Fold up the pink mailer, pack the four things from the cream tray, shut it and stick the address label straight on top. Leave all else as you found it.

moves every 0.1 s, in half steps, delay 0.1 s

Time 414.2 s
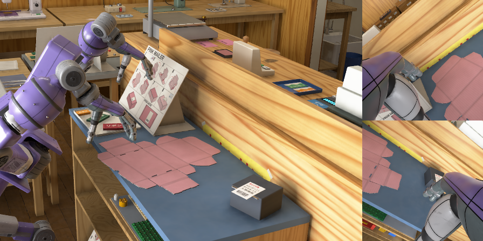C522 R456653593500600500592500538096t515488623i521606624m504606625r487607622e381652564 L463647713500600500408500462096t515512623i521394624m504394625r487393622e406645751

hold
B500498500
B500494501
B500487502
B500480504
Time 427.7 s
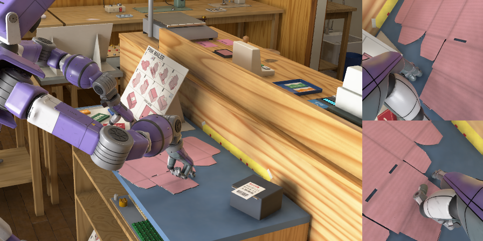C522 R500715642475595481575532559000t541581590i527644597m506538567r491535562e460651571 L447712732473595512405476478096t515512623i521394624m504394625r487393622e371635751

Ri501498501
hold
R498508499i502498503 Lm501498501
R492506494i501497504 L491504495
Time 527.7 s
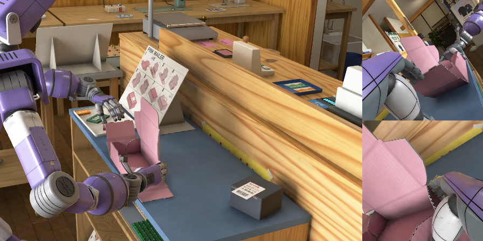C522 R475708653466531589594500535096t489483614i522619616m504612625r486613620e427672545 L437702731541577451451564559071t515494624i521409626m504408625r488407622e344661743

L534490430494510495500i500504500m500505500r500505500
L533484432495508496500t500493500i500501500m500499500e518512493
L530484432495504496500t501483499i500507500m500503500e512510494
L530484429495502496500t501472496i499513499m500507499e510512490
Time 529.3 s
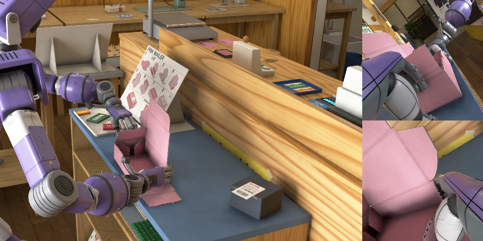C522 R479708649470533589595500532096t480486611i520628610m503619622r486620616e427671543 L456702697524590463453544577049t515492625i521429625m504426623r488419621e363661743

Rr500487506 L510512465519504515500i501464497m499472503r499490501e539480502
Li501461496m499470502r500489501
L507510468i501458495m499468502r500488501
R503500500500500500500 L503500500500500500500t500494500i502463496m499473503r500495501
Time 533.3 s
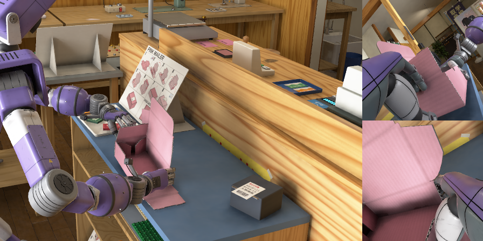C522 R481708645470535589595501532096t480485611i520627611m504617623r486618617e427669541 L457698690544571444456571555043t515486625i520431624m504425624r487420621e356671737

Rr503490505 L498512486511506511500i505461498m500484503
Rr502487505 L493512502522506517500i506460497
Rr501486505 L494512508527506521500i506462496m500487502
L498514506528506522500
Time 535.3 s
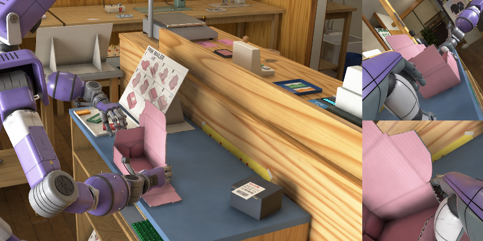C522 R479708648470534589595500532096t483484612i522621614m505615624r487616618e427671542 L444701717538578450453563562051t515486625i521420625m504421625r487420621e348660744

L500500500
hold
hold
hold
L508492481498498499500t500506500i500495500m500494500r500494500e500496503
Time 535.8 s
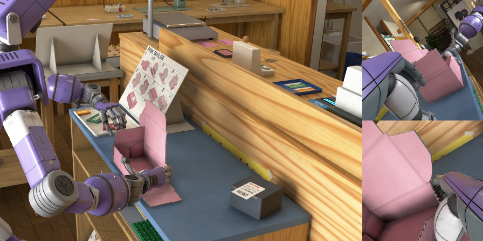C522 R479708648470534589595500532096t483484612i522621614m505615624r487616618e427671542 L444701717538577449453564561050t515486625i521420625m504421625r487420621e348660744

L513486460495498496500i500494500e497500500
L515482448494496495500e495506496
L515484448492496494500e498512493
L516486449
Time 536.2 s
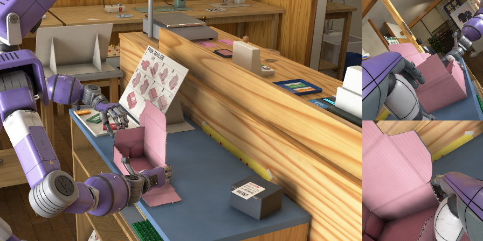C522 R479708648470534589595500532096t483484612i522621614m505615624r487616618e427671542 L447697708542574447454568557062t515491625i521415625m504415625r487414621e348661744

L518494451495498496500
L522496449
L524500450497500498500
L522502456
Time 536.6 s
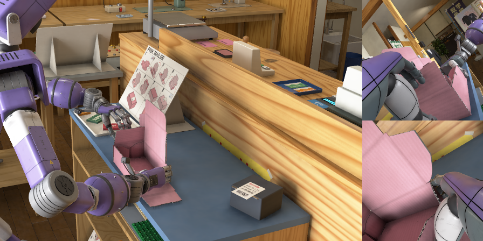C522 R479708648470534589595500532096t483484612i522621614m505615624r487616618e427671542 L451696698543572445455570555062t515491625i521415625m504415625r487414621e350665742

L518506463
L516510467
L515514468
L509510479e511504496
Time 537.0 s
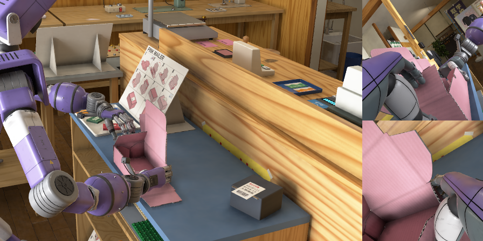C522 R479708648470534589595500532096t482484612i522621614m505615624r487616618e427671542 L455698690544571445455570555061t515491625i521416625m504415625r487414621e354668739

hold
hold
Li501498501
L501502498
L509510489506502502500
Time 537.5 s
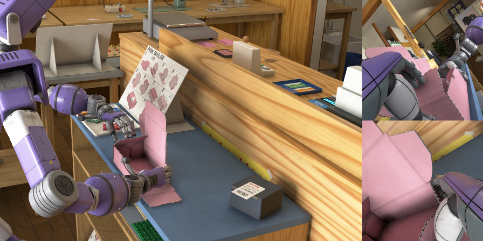C522 R479708648470534589595500532096t482484612i522621614m505615624r487616618e427671542 L455699689544571445455570555062t515492625i521414626m504415625r487414621e354668739

L516516479512504507500i500499500
L519514479517508513500
L517510488521510516500
L516506495522510517500i500501499
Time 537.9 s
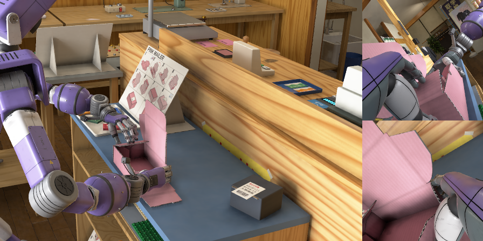C522 R479708648470534589595500532096t482484612i522621614m505615624r487616618e427671542 L458701686537578450453562563063t515492625i521413626m504415625r487414621e362665741

L514506495523510516500
L512506494525508517500i500501500
L509506495525504517500
L506506495525502517500e539456512
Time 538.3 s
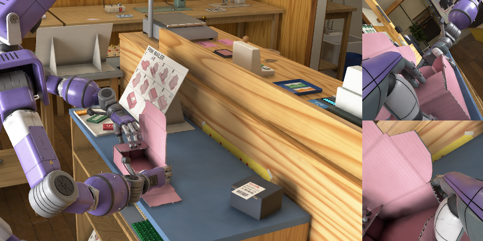C522 R479708648470534589595500532096t482484612i522621614m505615624r487616618e427671542 L460703686525589462451545575062t515492625i521414625m504414625r487414621e370658743

L504508495523500516500
L502506497515500509500
L501504498506500505500
hold
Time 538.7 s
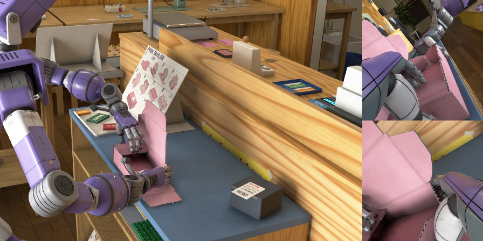C522 R479708648470534589595500532096t482484612i522621614m505615624r487616618e427671542 L460704685517595474448531580062t515492625i521415626m504414625r487414621e375652744

L500500500
L501502498503500502500t500498500i500502500r500503500
L501504496513500510500t500495500i500504500r500505500
L502508494525500517500i500504500r500505500
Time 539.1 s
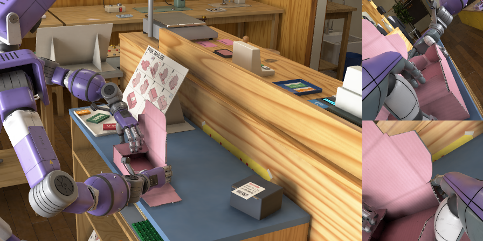C522 R479708648470534589595500532096t483484612i522621614m505615624r487616618e427671542 L460704685515596475448529580061t515491625i521416626m504414625r487416621e376651744

L502514497531500519500t500496500i500504500r500505500
L501518498531500519500t500496500i500499500r500505500
L500520500528500519500t500494500i500503500m500502500r500501500
L500518500525500517500t500494500i500504500m500503500r500501500
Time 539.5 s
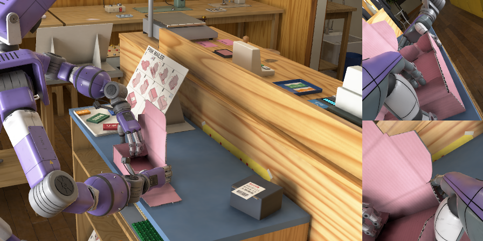C522 R479708648470534589595500532096t483484612i522621614m505615624r487616618e427671542 L460707685503600495446505584054t515486625i521418626m504414625r487421621e385646742

L499518502523500516500t500495499i500505499m500504499
L499516504522500514500t500494499i500505499m500504499
L499514504520500513500t500495499i500504500m500504500
L498510503517502511500i500504500e527486488
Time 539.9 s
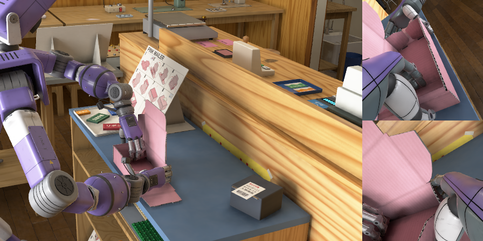C522 R479708648470534589595500532096t483484612i522621614m505615624r487616618e427671542 L460711686492599512446486583043t515479624i521424625m504419624r487421621e392644739

L496506505514502508500t500497500i500504500m500503500e519486492
L496504505511500506500t500496500i500504500m500503500r500501500
L496502505t500496500i500504500m500503500
L496502505i500504500m500503500
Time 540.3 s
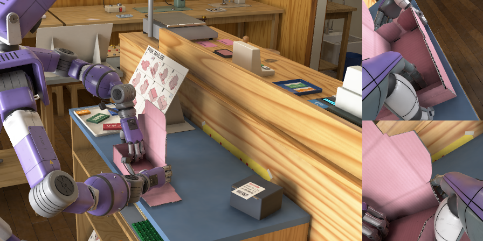C522 R479708648470534589595500532096t483484612i522621614m505615624r487616618e427671543 L459712688487597521448476582035t516475624i521427625m504423625r487422621e395642738

Lt500497500i500505500m500503500
L498500503m500503500
L496500505t500497499i500505499m500503500
Lt500497499i500505499m500503500
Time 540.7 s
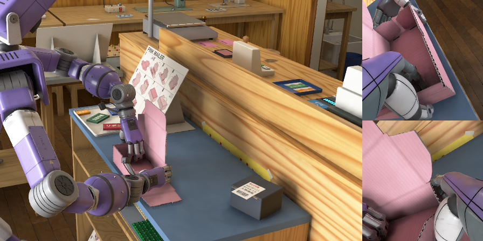C522 R479708648470534589595500532096t483484612i522621614m505615624r487616618e427671543 L458712688487597521448475582029t516472624i521429626m504426625r487422621e394642738

Li500505499
hold
R500500500 L500500500t500499500
Lm500501500
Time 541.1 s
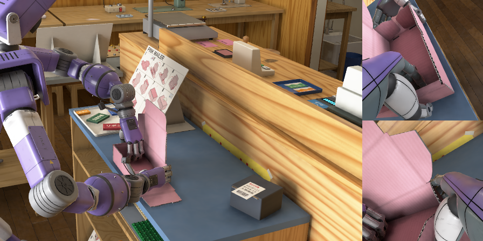C522 R479708648470534589595500532096t483484612i522621614m505615624r487616618e427671543 L458712689487597521448475582024t516469623i521432625m504428625r487422621e394642738

hold
R500502500 L499500502t500498500i500504500m500502500
R501502498 L499500502498500499500t500496499i500505499r500501500
R501502498 L498500503495500496500t500495499i500505499m500503499
L498498503492500494500t500494499i500506499
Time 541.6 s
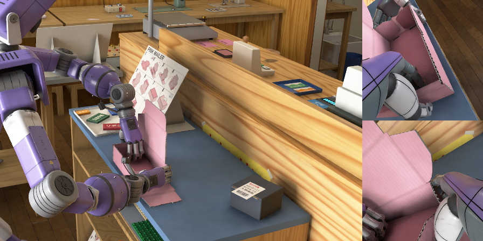C522 R479709648470534589595500532096t483484612i522621614m505615624r487616618e427671543 L458712689487597520447476582021t516468623i521434625m504430625r487423621e393642739

L498498503488500493500t500494499i500506499m500503500r500501500
L499498502488500493500t501494499i500506499m500503500
L500498500492500494500t501492498i499507498m500503500r500502500
Lt501491497i499507498m500503499
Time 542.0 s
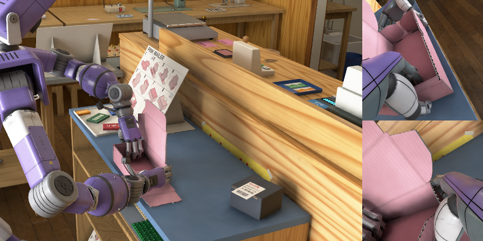C522 R479709648470534589595500532096t483484612i522621614m505615624r487616618e426671543 L458712689492599513446485583014t516464622i521437625m504433625r487424621e389643741

Lt501490497i500507498m500503499r500502500
Lt502488496i500507498m500503499r500502500
Lt502488496r500502500
Lt502487495i500506498m500502500r500502500
